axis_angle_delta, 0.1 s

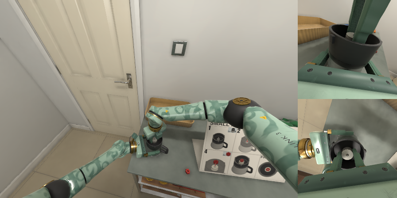R 432 -10 112, 1 0 -100, 53 -85 0, 33. L 434 -17 50, 28 -94 -20, -96 -29 1, 94. Base. Head 3 40. Camera 124 5 671, 76 4 -64, 5 -100 0

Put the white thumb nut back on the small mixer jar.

right position: -0.1 0.0 -0.2; gripper: 0.0
left position: 0.0 0.0 0.0; rotation: 0.72 0.44 0.54 0.1; gripper: 8.4
base: 0.0 0.0 0.0
head: 0.1 0.0
